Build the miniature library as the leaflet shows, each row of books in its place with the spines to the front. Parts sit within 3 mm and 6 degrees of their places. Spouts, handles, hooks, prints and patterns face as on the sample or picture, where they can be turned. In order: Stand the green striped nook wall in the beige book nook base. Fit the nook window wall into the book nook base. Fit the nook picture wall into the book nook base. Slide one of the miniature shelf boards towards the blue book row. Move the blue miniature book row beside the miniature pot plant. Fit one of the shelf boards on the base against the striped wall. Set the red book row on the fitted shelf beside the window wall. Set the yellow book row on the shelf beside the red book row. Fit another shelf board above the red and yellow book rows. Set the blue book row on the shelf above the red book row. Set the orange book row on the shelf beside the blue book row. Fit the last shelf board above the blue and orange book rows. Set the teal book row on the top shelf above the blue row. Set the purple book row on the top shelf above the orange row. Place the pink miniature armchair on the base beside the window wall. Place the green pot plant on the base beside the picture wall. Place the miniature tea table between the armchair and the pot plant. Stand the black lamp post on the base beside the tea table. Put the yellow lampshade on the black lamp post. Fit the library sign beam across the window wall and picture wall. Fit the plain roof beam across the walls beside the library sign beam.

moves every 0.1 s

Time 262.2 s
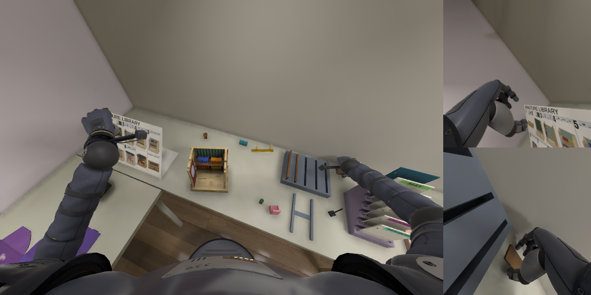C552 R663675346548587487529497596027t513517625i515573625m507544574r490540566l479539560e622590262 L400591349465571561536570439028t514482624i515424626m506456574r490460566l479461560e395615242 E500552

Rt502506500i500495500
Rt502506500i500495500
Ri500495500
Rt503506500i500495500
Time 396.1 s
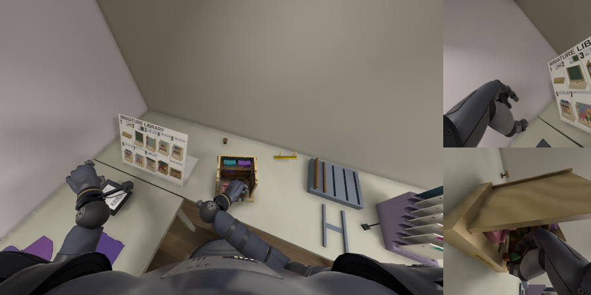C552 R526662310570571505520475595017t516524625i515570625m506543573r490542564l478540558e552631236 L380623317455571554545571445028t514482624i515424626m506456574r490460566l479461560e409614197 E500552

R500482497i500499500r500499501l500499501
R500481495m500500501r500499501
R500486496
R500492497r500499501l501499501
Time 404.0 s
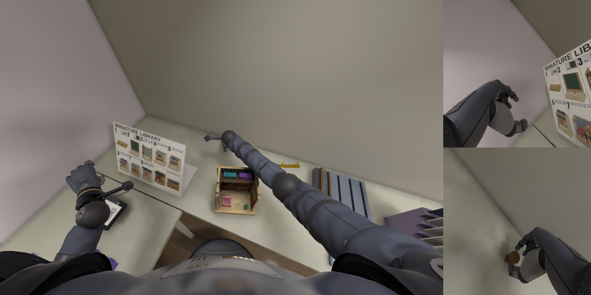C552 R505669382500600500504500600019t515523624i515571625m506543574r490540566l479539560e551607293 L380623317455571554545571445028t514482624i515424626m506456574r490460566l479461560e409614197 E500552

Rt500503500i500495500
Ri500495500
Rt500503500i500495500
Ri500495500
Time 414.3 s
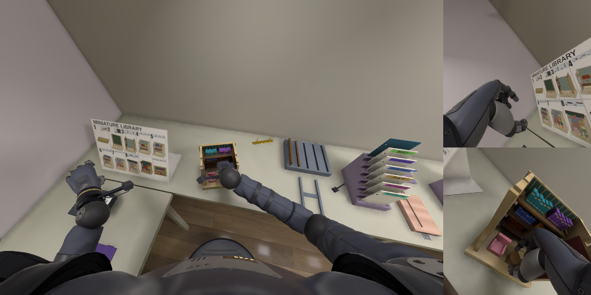C552 R500662330499600501489499599020t515522624i515570626m506544567r490541559l479540554e574623266 L380623317455571554545571445028t514482624i515424626m506456574r490460566l479461560e409614197 E500552

Rm500499505r500500503l500499504
Rm500500506r500500504
Rm500500504l501499504
R500499500r500500502l500500502
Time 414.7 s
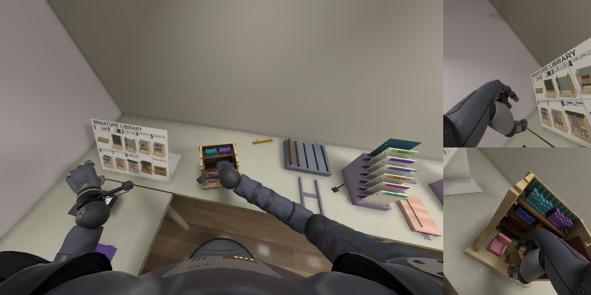C552 R500662330499600501489499599025t514519624i515575626m506544573r490541563l479539558e574623266 L380623317455571554545571445028t514482624i515424626m506456574r490460566l479461560e409614197 E500552

R500493500m500500501r500500502l500500502e501497505
R500486499m500500501
R501483497
R501484495r500499501
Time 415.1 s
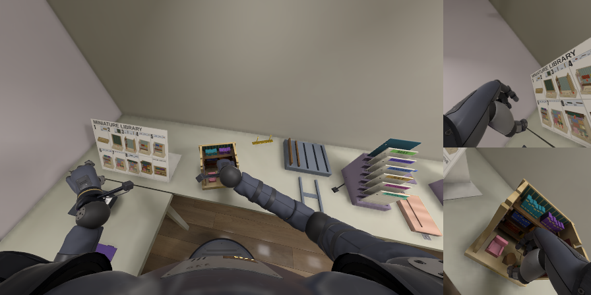C552 R500656330499600501489499599025t515519624i515575626m506543574r490541565l478539560e574622267 L380623317455571554545571445028t514482624i515424626m506456574r490460566l479461560e409614196 E500552

R501488496
R501492497
hold
hold
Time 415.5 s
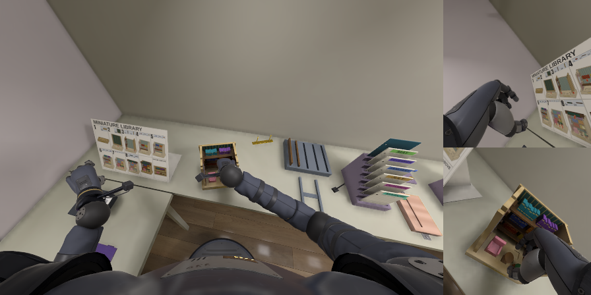C552 R500654329499600501489499599025t515519624i515575626m506543574r490540566l478539560e575622268 L380623317455571554545571445028t514482624i515424626m506456574r490460566l479461560e409614197 E500552

hold
R499500489500501498500t501505500i500494500
R500500477500502496500
R505501465501502495500t500505500i500494500
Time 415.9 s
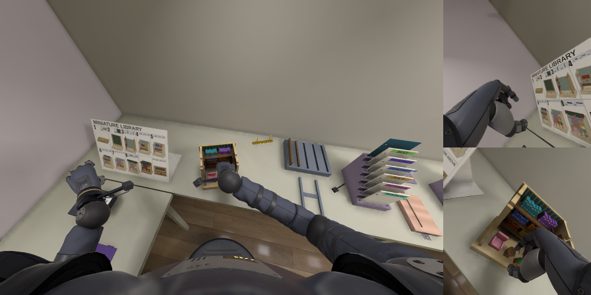C552 R500654322502600501491499600018t515523624i515570626m506543574r490540566l478539560e574623265 L380624317455571554545570445028t514482624i515424626m506456574r490460566l479461560e409614196 E500552

R514501457501503493500t500504500i500496500e510505481
R528502460501503491500t500501500i500497499
R541503471501503491500t500505499i500493498m500500498r500500498l501500498
R549504485500504491500t500501500i500497500m499500500r500501500l501500500
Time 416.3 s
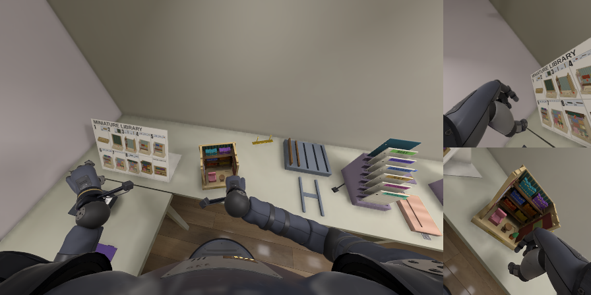C552 R514655307514599503495498600011t515527624i515564625m506543573r490540565l479539559e582624257 L380623317455571554545571445028t514482624i515424626m506456574r490460566l479461560e409614197 E500552

R553504496500504490500t500505499i500495499m500500499r500501499l500500499
R553504505500504490500m500500497r500500497l500500498e536485495
R553503510500504491500t500499500i500503500m500500501r500500501l500500501e535482499
R553502513500504491500e532481499
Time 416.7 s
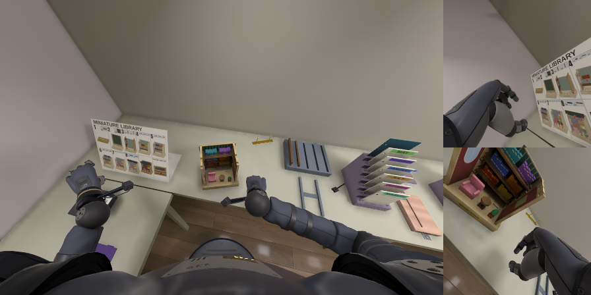C552 R538656310528596502501498600009t515529624i516563624m506543573r490540565l479539559e597618254 L380623317455571554545571445028t514482624i515424626m506456574r490460566l479461560e409614197 E500552

R552503514500503491500e530480497
R552502514500503491500e528480497
R552501513500504491500e526479496
R553500512500504491500e525478496
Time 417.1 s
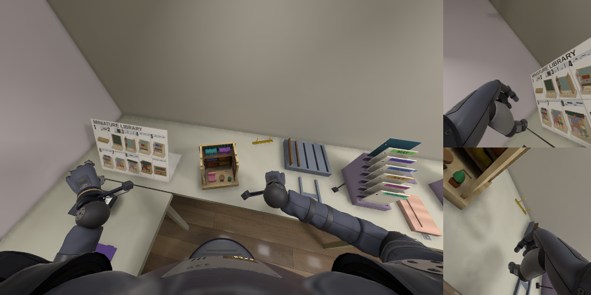C552 R561656315540591500506498600012t515527624i516566625m506543574r490541566l479539560e610609252 L380623317455571554545571445028t514482624i515424626m506456574r490460566l479461560e409614197 E500552

R553500511500503491500e524477495
R554500509500503490500e523477494
R554498507500504491500e521477494
R553497506499504491500e520477494
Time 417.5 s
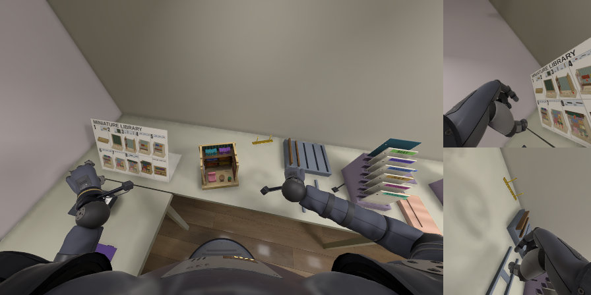C552 R582656319551586497510497599012t515527624i516566625m506543574r490541566l479539560e620599250 L380623317455571554545571445028t514482624i515424626m506456574r490460566l479461560e409614197 E500552

R553497505499504491500
R554496504499504491500
R554495502499503491500
R554494501499503491500
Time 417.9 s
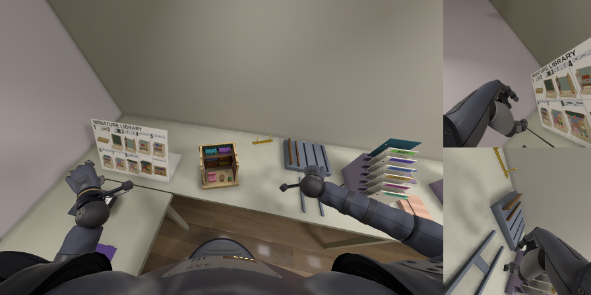C552 R609653320563577492515497599012t515527624i516566625m506543574r490541566l479539560e627589246 L380623317455571554545571445028t514482624i515424626m506456574r490460566l479461560e409614197 E500552

R553494500499504491500
R553493499499504491500
R552492499499503491500
R545493498499503492500
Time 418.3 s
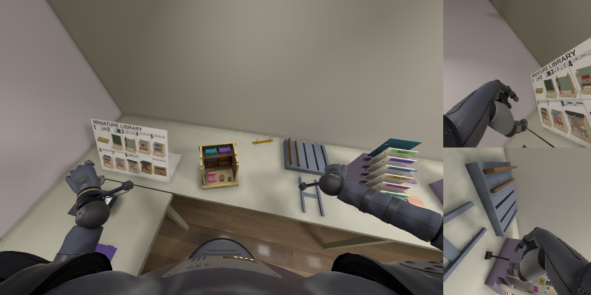C552 R632650319572568487520497598012t515527624i516566625m506543574r490541566l479539560e632579243 L380623317455571554545571445028t514482624i515424626m506456574r490460566l479461560e409614197 E500552

R536495498499503494500
R524497499499502496500
R513498500
hold
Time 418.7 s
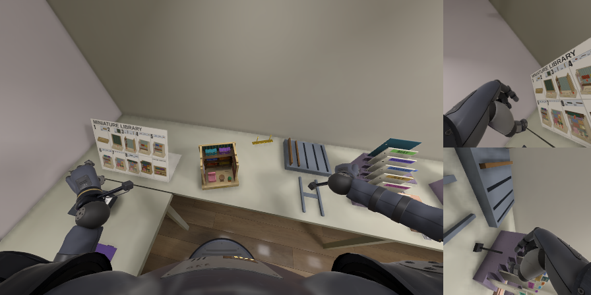C552 R641649319575565485522497597012t515527624i516566625m506543574r490541566l479539560e633576242 L380623317455571554545571445028t514482624i515424626m506456574r490460566l479461560e409614197 E500552

R501499499
hold
hold
R500507501500500499500e498504504
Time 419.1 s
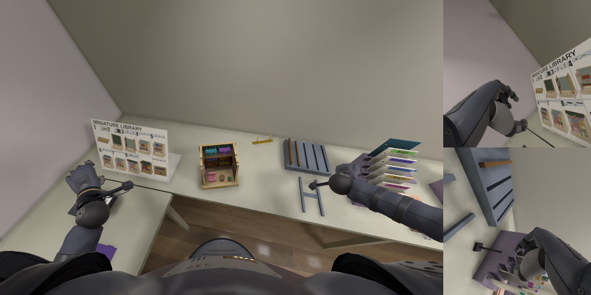C552 R641649319575564485522497597012t515527624i516566625m506543574r490541566l479539560e634575242 L380623317455571554545571445028t514482624i515424626m506456574r490460566l479461560e409614197 E500552

R500515502
R500520502
R500521501
R500519500
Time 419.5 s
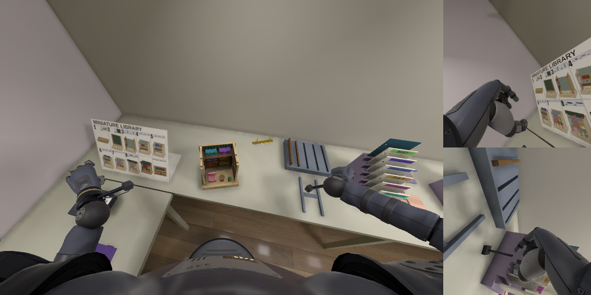C552 R641657320575564485523497597012t515527624i516566625m506543574r490541566l479539560e631580244 L380623317455571554545571445028t514482624i515424626m506456574r490460566l479461560e409614197 E500552

R500515500
R500508500
hold
R500500500
Rt500503500i499498500
Rt500504500i500497500
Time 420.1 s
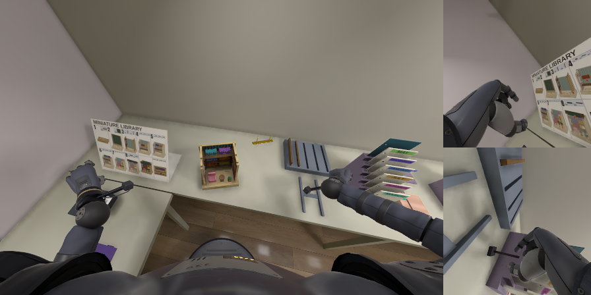C552 R641660319575564485522496597012t515527624i516566625m506543574r490541566l479539560e630583244 L380623317455571554545571445028t514482624i515424626m506456574r490460566l479461560e409614197 E500552

hold
Rt500503500i500497500
Rt500503500i500497500
Ri500497500
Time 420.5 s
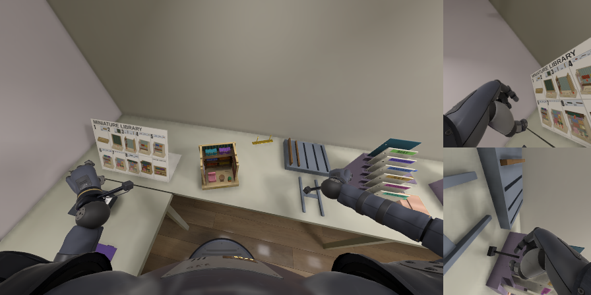C552 R641660319575564485522496597006t515532624i516562625m506543574r490541566l479539560e630583244 L380623317455571554545571445028t514482624i515424626m506456574r490460566l479461560e409614197 E500552

Rt500503500i500496500
Rt500503500
Ri500496500
Rt499503500i500496500
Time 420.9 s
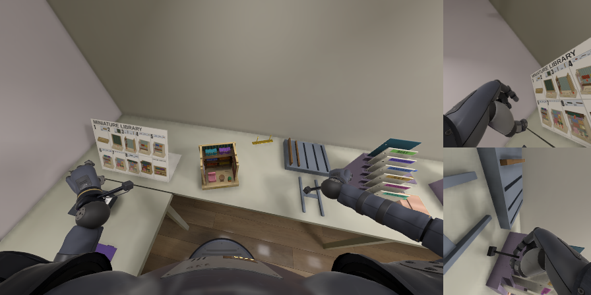C552 R641660319575564485522496597000t515535624i516558625m506543574r490541566l479539560e630583244 L380623317455571554545571445028t514482624i515424626m506456574r490460566l479461560e409614197 E500552

Rt499503500i500496500
Rt500503500i501496500
Rt500504500
Rt501503499i501497499r500500499l500500499
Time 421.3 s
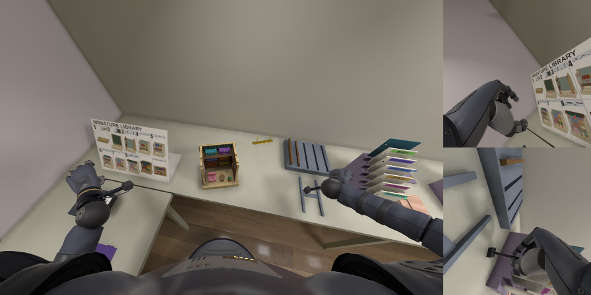C552 R641660320575564485522496597000t515537624i516555626m506543574r490541566l479539560e630583244 L380623317455571554545571445028t514482624i515424626m506456574r490460566l479461560e409614197 E500552

Rt501506498i501493497m500500497r500500497l500500497
Rl501500497
Rt501507498i501493498m500500497r500500497
Rm500500497r500500497l501501498
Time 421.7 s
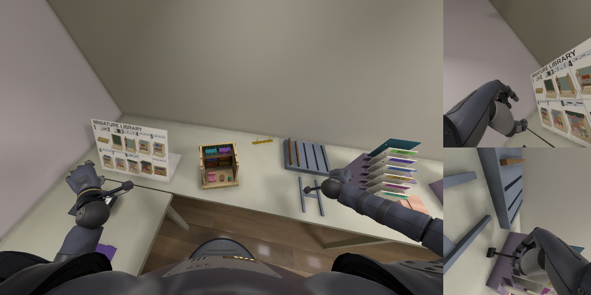C552 R641660319575564485522496597000t515538624i517554625m506543571r490540563l479539557e630583244 L380623317455571554545571445028t514482624i515424626m506456574r490460566l479461560e409614197 E500552

Rm500500497l500500498
Rm500500497r500500497l500500498
Rm500500497r500500497l500500498
R500499500
R500493500m500501498r499501498l500501498
